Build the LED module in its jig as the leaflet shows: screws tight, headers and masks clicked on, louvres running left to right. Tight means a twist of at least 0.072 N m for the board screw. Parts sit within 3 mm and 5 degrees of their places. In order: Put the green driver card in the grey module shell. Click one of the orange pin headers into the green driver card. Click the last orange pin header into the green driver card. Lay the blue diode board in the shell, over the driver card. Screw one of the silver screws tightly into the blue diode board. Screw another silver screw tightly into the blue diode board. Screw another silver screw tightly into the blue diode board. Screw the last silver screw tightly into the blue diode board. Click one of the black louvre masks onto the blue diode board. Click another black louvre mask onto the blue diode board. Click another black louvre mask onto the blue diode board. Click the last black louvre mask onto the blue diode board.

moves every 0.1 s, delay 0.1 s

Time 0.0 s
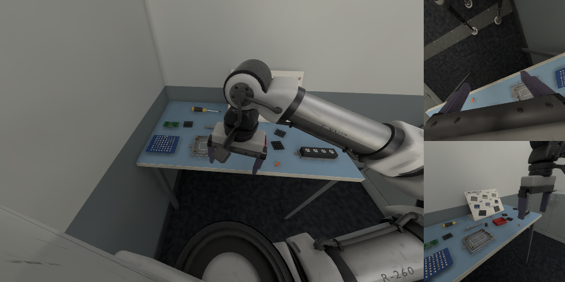C547 R515587305500600500404500528110e591551262

hold
B504499500
B514496500
B528492500
B542488500
B552485499
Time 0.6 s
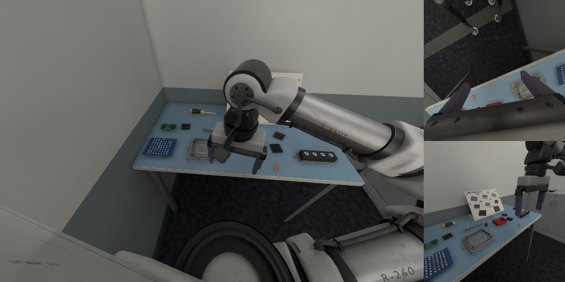C547 R515587305500600500404500528110e591551263

B557483499
B558482500
B555483500
B548486500
B538489499
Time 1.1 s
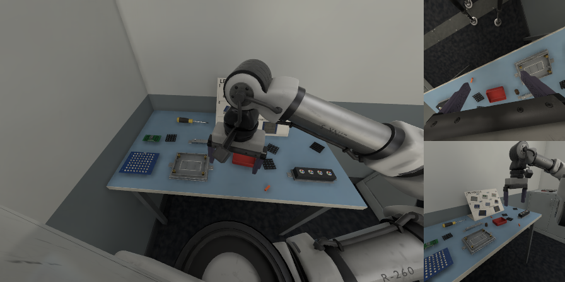C547 R515587305500600500404500528110e591551262

B526493500
B512497500
hold
hold
hold
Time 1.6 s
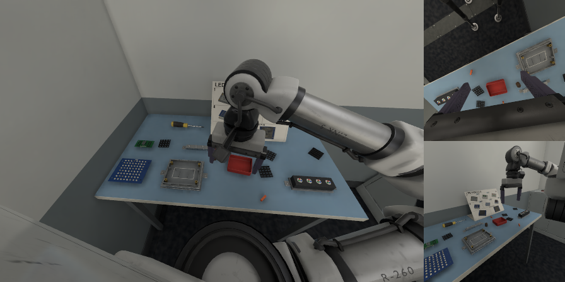C547 R515587305500600500404500528110e591552263

hold
hold
hold
R495502503
R489505508
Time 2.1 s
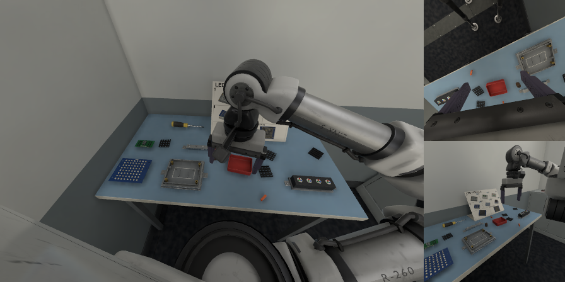C547 R514587306500600500404500528110e591551263

R478510516500499500500
R468514522500498500500
R459517528500498500500
R453520532500498500500
R451521534501497500500e466501562
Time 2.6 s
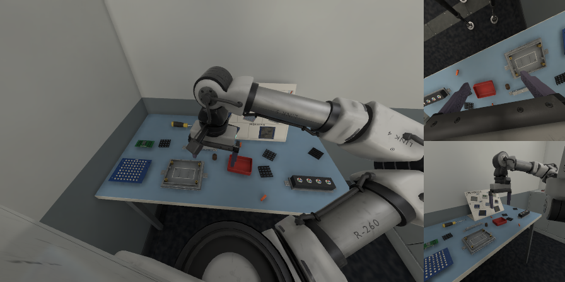C547 R497595318501600499403501526110e580545286

R451521534501497501500e463511561
R450522534500497501500
R450521534
R451521534501497500500
R451521535
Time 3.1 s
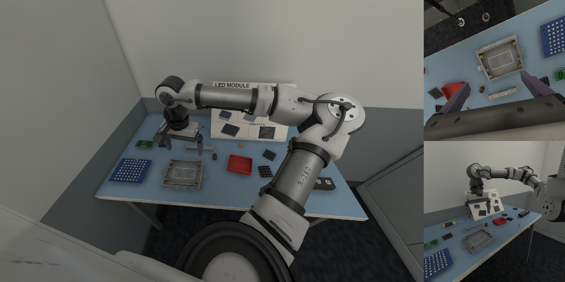C547 R470606336501600499402501520110e557549314

R451522535501497501500
R451522534501497501500
R451521534501497500500
R451521534501497500500
R451522534
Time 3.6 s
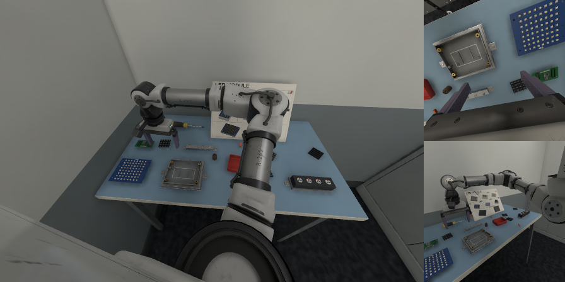C547 R444617354501600500401501515110e530556330

R451521534500498501500
R451521534500497501500
R453521533501497501500
R457521531501497500500
R462520527
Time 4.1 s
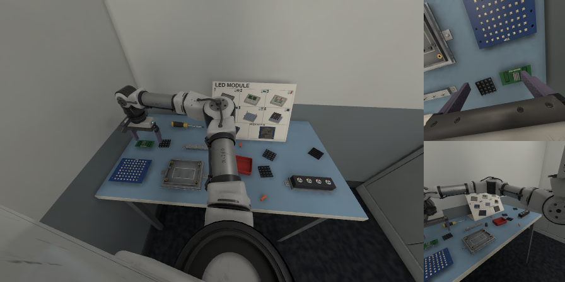C547 R418628371501600499401501510110e500566335

R471519520501499501500
R480518515501499501500
R490516509
R496511503
R500506500
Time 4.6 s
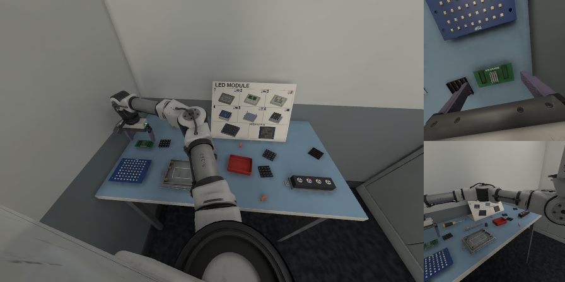C547 R408637377500600500400500509110e487572334

R500502500
hold
hold
R500503500500499500500
R501506500
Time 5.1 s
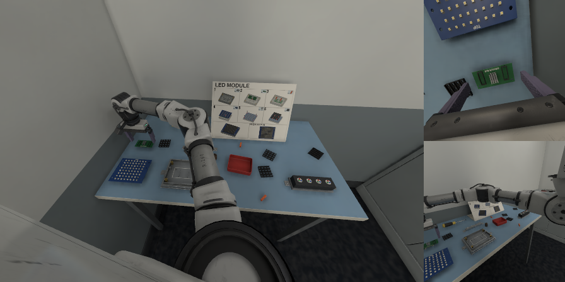C547 R408638378500600500400500508110e487573334

R501510501500499500500
R501511501
R501510500
R500507500
hold
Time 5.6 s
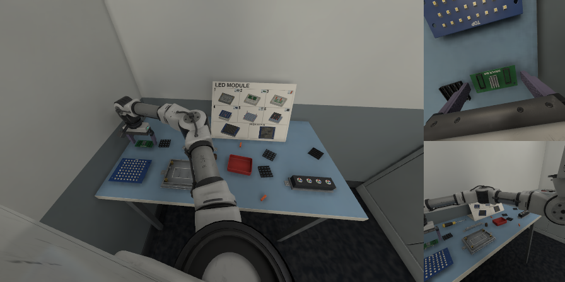C547 R409643378500600500400500507110e488575334

R500501500
R500501500500500500481
hold
R500500500
hold
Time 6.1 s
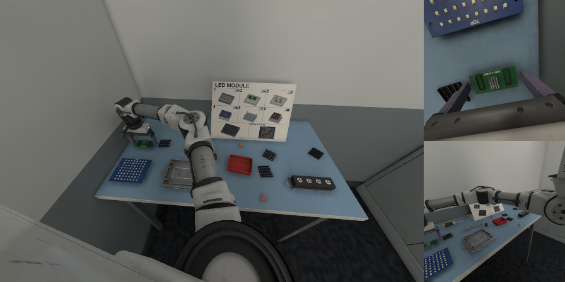C547 R409643378500600500400500507104e487575334

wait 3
R500500500500500500497
hold
hold
R500496500
R500492499
R503485498
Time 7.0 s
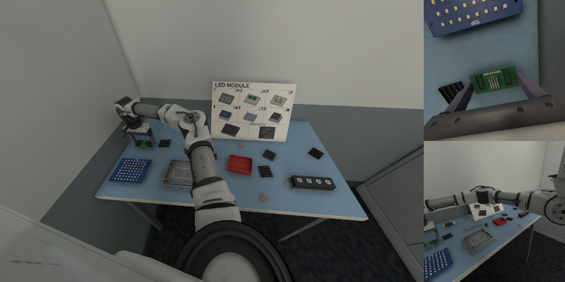C547 R409642378500600500400500507093e488574334

R506479495
R515478489
R524481482
R535488474
R542494468
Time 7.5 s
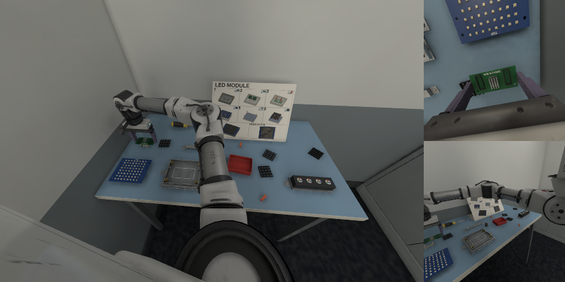C547 R419632370500600501400500507093e503567335

R546498465
R547499463
R548500462
R548500463
R548500464
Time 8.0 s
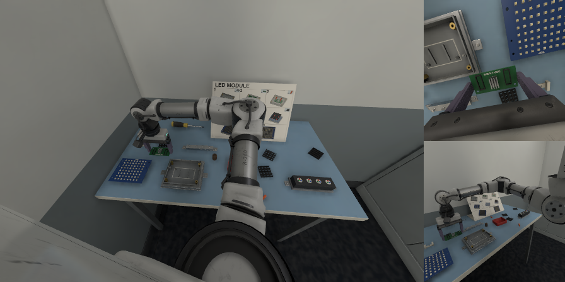C547 R445632351500600501400500507093e532562331

R547500464
R542502468
R536505473
R526510480
R517513486
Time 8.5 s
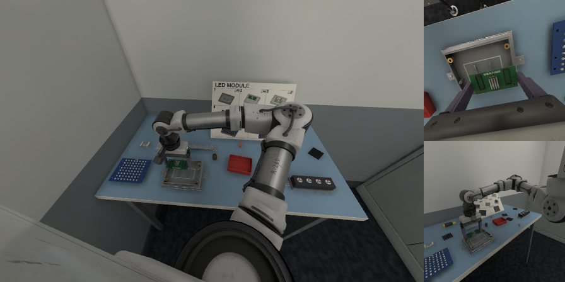C547 R465634335500600500400500507093e553561321

R509513493
R503510498
R500505500
R500502500
hold
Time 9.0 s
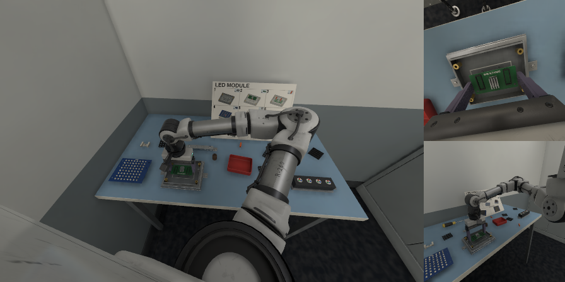C547 R468638333500600500400500507093e555563320

hold
R500500500500499500500
R502500499502499500500
R503501499503500500500
R502503500502500500500
R501505500
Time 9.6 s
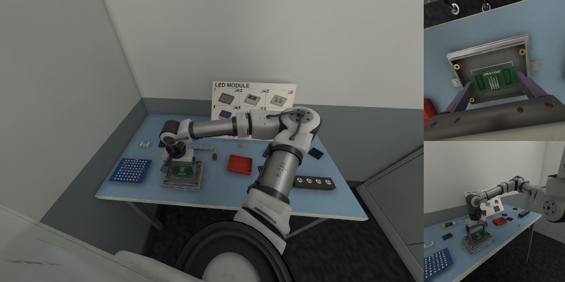C547 R468638333500600503400500507093e556562319

R500506500
R500505500
R500505500
R500506500
R500506500
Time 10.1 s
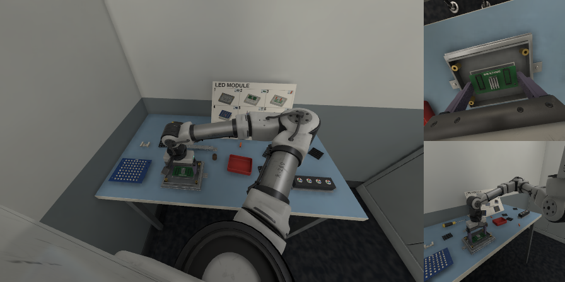C547 R469641333500600503400500507093e556564320

R500505500
R500503500
R500502500
R500500500
hold
hold
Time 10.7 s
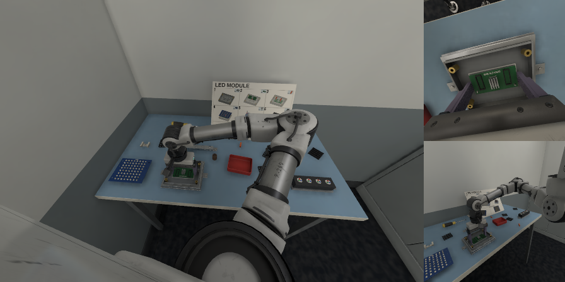C547 R469643333500600503400500507093e556564320

hold
hold
hold
R500500500500500500509
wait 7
R500494499
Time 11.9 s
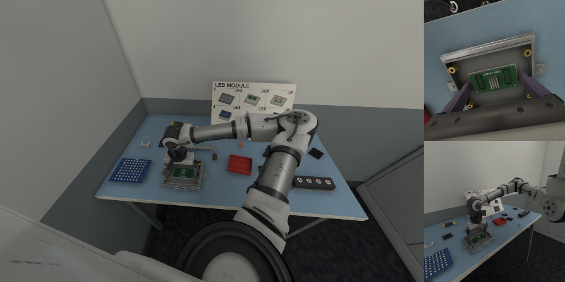C547 R469643333500600503400500507102e556564320

R500488500
R502481501
R505477503500501500460
R515479509500502500460
R527485517500502500460
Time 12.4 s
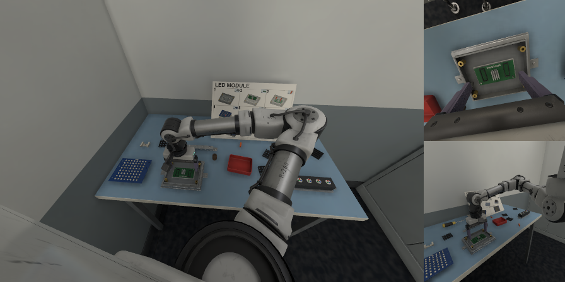C547 R472633335500600503400500508102e559559317

R539492524499503500500
R546497529499504500460
R550499530499504500460
R551500531500503499462
R551500531500503499500
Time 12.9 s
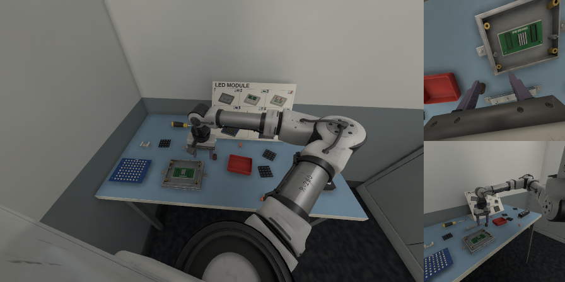C547 R495631350500600502401500514062e573560304

R551500531500504500500
R551500531500504500500
R550501531500504500500
R549501530500503499500
R548502529500503499500
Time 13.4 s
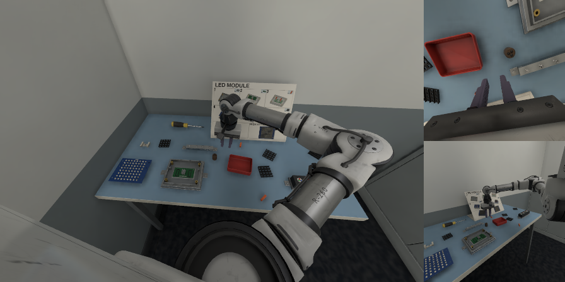C547 R522631367500600501402500520025e579563297

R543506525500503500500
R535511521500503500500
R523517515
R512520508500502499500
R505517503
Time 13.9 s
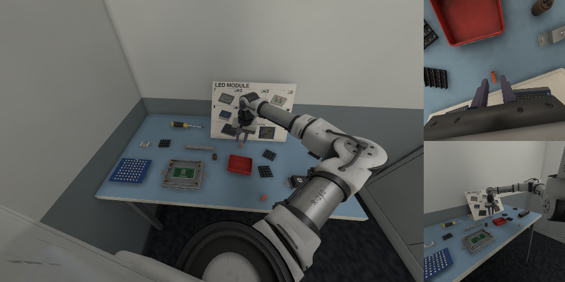C547 R538638377500600500403500525025e580568298

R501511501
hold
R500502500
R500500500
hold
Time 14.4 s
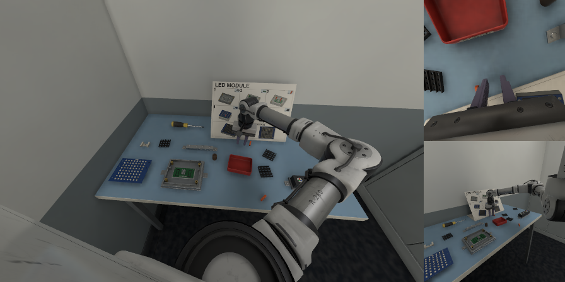C547 R539641377501600500403501525025e580570298

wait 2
R502498501
R507496502
R517496503500502501500
R526498505500503501500
R527500505500503500500
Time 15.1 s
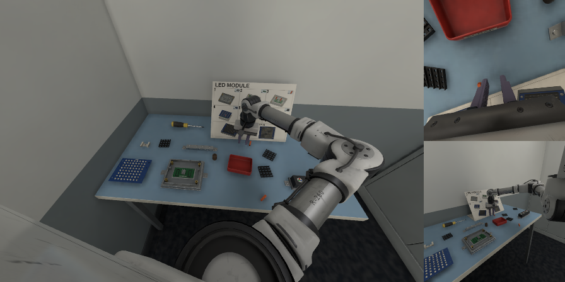C547 R544640379500600500404500527025e581569296

R521501504500502500500
R513502502
R506503501500501500500
hold
hold
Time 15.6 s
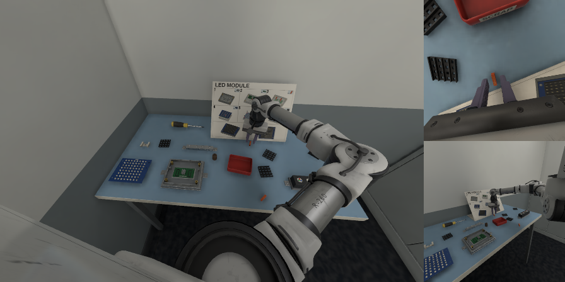C547 R552641380500600500405499530025e581570295

hold
R500495500
R500489500
R500482500
R500480500
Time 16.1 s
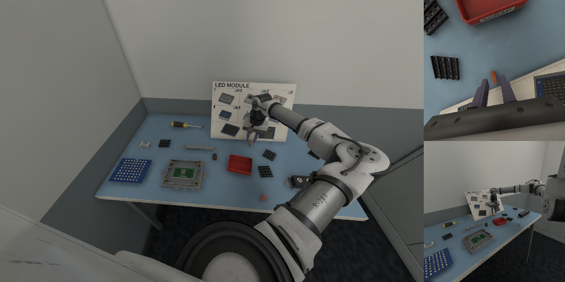C547 R552636380500600501405500530025e581568295

R500484500
R500489500
R500495500
hold
hold
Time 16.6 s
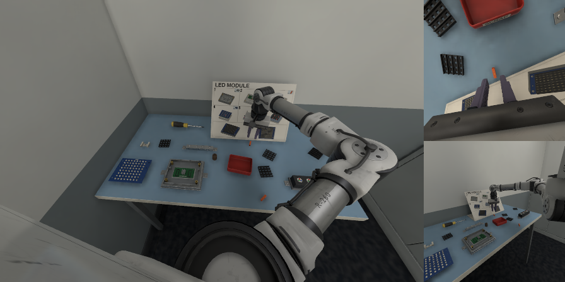C547 R552631380500600500405500530025e581566295

hold
B498496500
B494488500
B490479501
B487472501
B485467501
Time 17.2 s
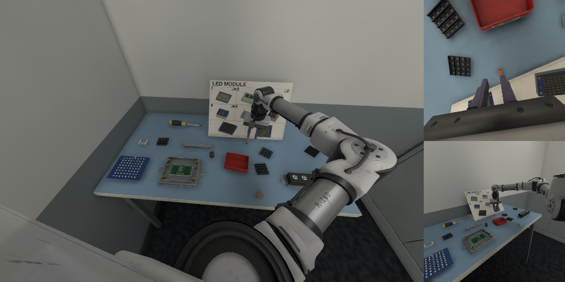C547 R552631380500600500405500530025e581566295

B483464501
B482462501
B482463500
B484466500
B487471501
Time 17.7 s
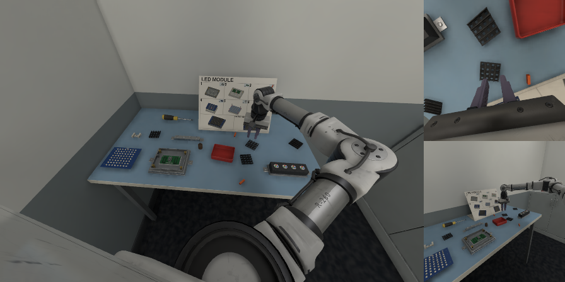C547 R551631380500600501405500530025e581566295

B490478501
B493486500
B497494500
hold
hold
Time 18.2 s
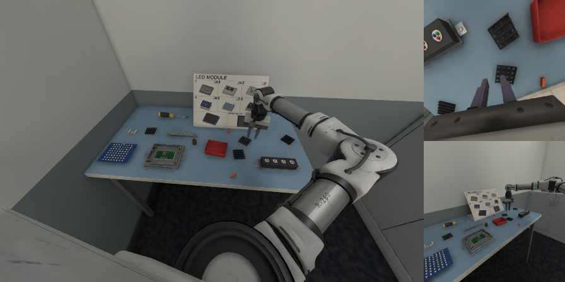C547 R551631380500600501405500530025e581566295

hold
hold
hold
hold
R497500495500501500500
R494500489500503500500
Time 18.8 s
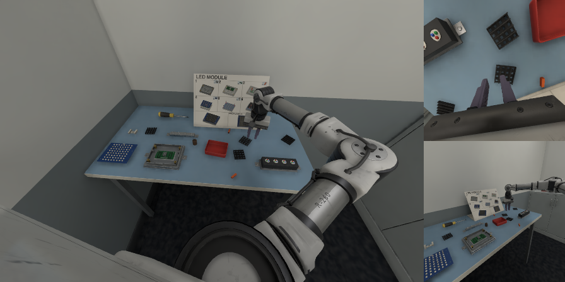C547 R551631380500600500405500530025e581566294

R489500479500506500500
R484500470500509500500
R478499460500513500500
R475499453500515500500
R473500450500516500500
